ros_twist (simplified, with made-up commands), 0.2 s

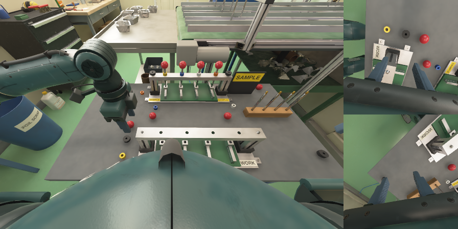R 241 -458 233, 0 0 -100, 49 87 0, 58. L 330 145 160, 0 0 -100, 100 0 0, 58. Base. Head 0 52. Camera 105 0 479, 62 0 -78, 0 -100 0

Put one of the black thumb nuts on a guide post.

right_twist: {linear: {x: 0.000, y: 0.000, z: 0.000}, angular: {x: 0.00, y: 0.00, z: 0.00}}
right_gripper: {position: 0.058}
left_twist: {linear: {x: 0.020, y: 0.177, z: -0.142}, angular: {x: 0.00, y: 0.00, z: 0.00}}
left_gripper: {position: 0.058}
cmd_vel: {linear: {x: 0.000, y: 0.000}, angular: {z: 0.00}}
head: {pan: 0.00, tilt: 0.00}
